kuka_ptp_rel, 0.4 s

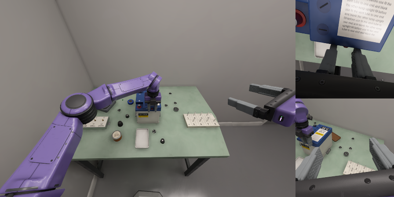R joints 146 113 79 140 77 71 -23, 416 -314 447, 87 39 -31, 47 -85 26, 94. L joints 101 7 79 63 73 107 24, 566 -1 187, -5 0 -100, 7 -100 0, 31. Torso joints 792. Base. Camera 134 4 666, 75 4 -66, 6 -100 0

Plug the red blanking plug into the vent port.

R: PTP_REL {A1 0.03, A2 0.02, A3 0.06, A4 0.06, A5 0.00, A6 0.06, A7 0.03}
L: PTP_REL {A1 1.65, A2 5.72, A3 1.50, A4 15.12, A5 -3.44, A6 -4.13, A7 11.60}
L: GRIP(42.5)
